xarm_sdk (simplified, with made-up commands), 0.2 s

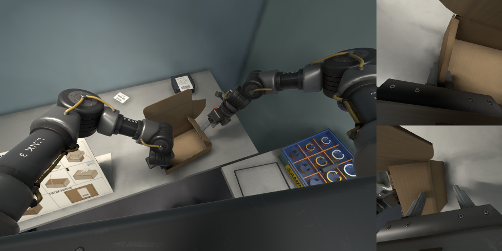R 515 -167 100, -1 50 -87, 42 -79 -46, 68. L 419 76 22, 31 12 -94, 36 -93 0, 9. Base. Head -9 57. Camera 118 -12 758, 53 -8 -84, -15 -99 0
right.set_servo_cartesian([514.7, -166.5, 100.5, -152.3, -11.6, 21.8])
right.set_gripper_position(524)
left.set_servo_cartesian([418.8, 76.0, 21.5, -179.9, -19.4, 21.1])
left.set_gripper_position(73)
base.move(0.0, 0.0, 0.0)
head.move(-8.6, 57.3)

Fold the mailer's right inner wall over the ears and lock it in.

right.set_servo_cartesian([505.4, -140.9, 93.4, -153.3, -12.2, 22.0])
right.set_gripper_position(393)
left.set_servo_cartesian([420.3, 78.4, 17.0, -179.8, -21.0, 20.9])
left.set_gripper_position(65)
